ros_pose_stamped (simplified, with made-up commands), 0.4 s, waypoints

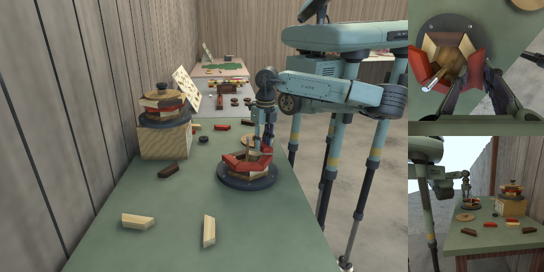R 456 147 106, 0 0 -100, -98 -17 0, 29. Base. Camera 882 895 531, -24 -88 -42, -96 28 -4
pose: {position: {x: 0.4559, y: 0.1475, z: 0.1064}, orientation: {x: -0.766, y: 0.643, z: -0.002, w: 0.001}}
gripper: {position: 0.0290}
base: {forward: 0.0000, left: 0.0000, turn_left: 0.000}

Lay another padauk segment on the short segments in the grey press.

pose: {position: {x: 0.4557, y: 0.1474, z: 0.0818}, orientation: {x: -0.765, y: 0.644, z: -0.001, w: 0.001}}
gripper: {position: 0.0212}
base: {forward: -0.0002, left: 0.0000, turn_left: 0.000}
